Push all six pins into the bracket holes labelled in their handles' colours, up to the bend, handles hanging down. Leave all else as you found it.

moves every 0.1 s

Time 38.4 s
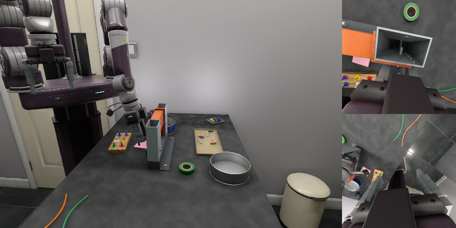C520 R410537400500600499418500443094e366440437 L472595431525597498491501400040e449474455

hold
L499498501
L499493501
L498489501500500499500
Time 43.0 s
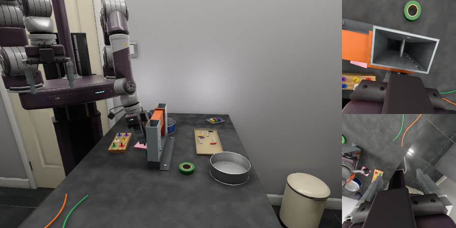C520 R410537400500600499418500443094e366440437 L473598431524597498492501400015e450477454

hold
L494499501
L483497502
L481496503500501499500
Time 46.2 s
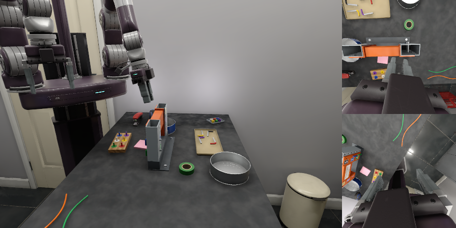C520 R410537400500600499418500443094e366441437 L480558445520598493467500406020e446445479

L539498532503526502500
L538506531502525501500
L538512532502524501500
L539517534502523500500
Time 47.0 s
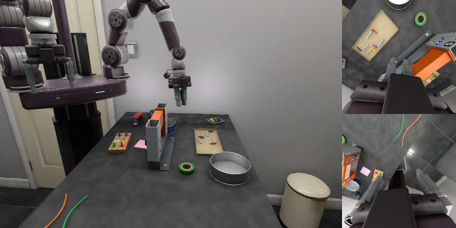C520 R410537400500600499418500443094e366441437 L514574472506598484413497451020e476455488

L537533533499520499500
L536534533499519499500
L535535532499519498500
L534537531499519498500
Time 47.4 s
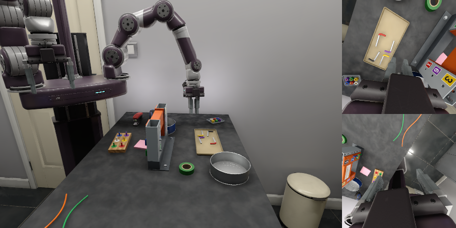C520 R410537400500600499418500443094e366441437 L530590486501598479402497479020e493471497

L533538530498518498500
L533539529498518498500
L531539528498517498500
L527539526498516498500
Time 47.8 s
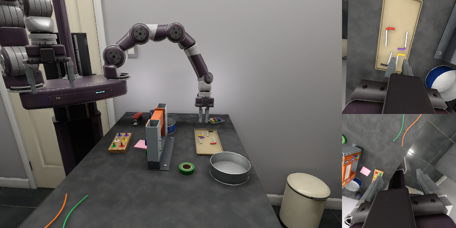C520 R410537400500600499418500443094e366441437 L544607498496597476400497506020e505492506

L521536521498513497500
L515530515498509497500
L510522510499505498500
L505515505
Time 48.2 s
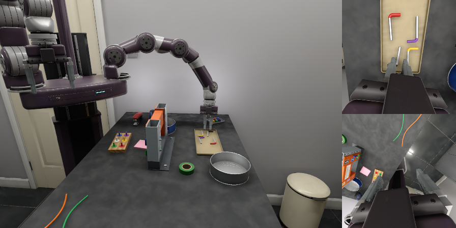C520 R410537400500600499418500443094e366441437 L550620504494596474402499518020e509510512

L501507502
hold
hold
hold
hold
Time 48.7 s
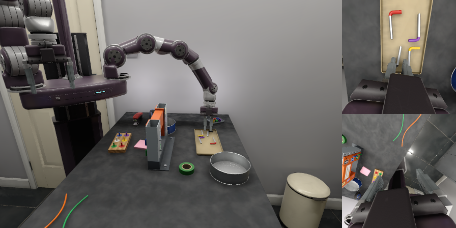C520 R410537400500600499418500443094e366441437 L551621504495596474402500518020e509512512

hold
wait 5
L498498500
L498498499
hold
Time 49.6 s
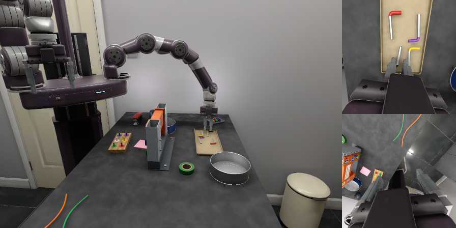C520 R410537400500600499418500443094e366441437 L550621504495596474402500518020e509512512

hold
hold
L500503501501499500500
L500507501
L500508500
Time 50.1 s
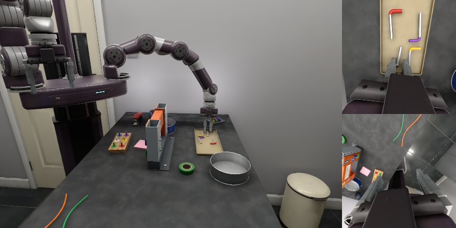C520 R410537400500600499418500443094e366441437 L551622504495597475401499517020e509513511

L500507500
L499504500
hold
hold
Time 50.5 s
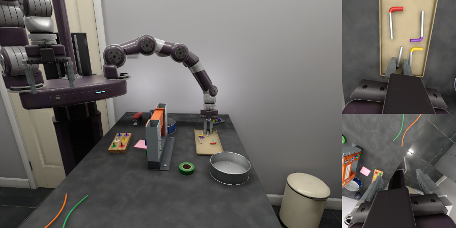C520 R410537400500600499418500443094e366441437 L551624504495597475401500517020e510515511

hold
L499499500
L499498500500500500480
hold
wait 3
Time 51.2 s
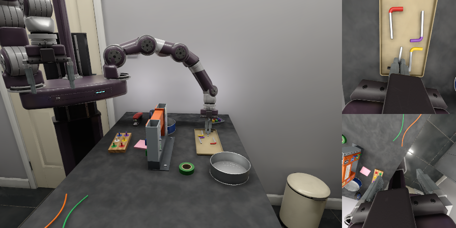C520 R410537400500600499418500443094e366441437 L551624504495597475401499517007e510515511

hold
L495483497500497500500
L490466493501493500500
L482455486502489501500
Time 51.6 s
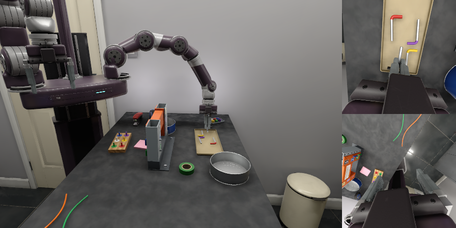C520 R410537400500600499418499443094e366441437 L549615502498597476400500509007e508507510

L475451480502487501500
L471452475502486502500
L468455473501486502500
L466458472501487502500
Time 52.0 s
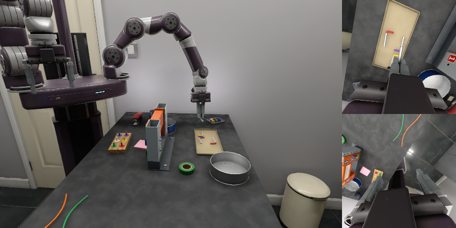C520 R410537400500600499418499443094e366441437 L536595491502598479401499488007e500482503

L464460471501487502500
L462462469501486501500
L460464468501487501500
L460466467501487502500
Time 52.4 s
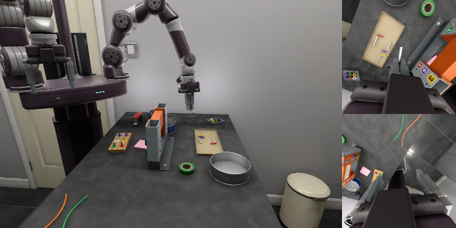C520 R410537400500600499418499443094e366441437 L520579478506598482405500468007e485464494

L459468467500486501500
L458470466500486501500
L457472465500486501500
L457475465500486501500
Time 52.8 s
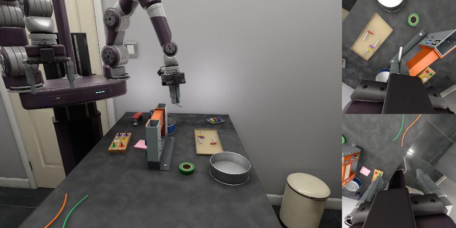C520 R410537400500600499418499443094e366441437 L503567463509599486415501448007e467451486

L456477464500485501500
L456480463499484500500
L454483462499484500500
L453487462499483501500
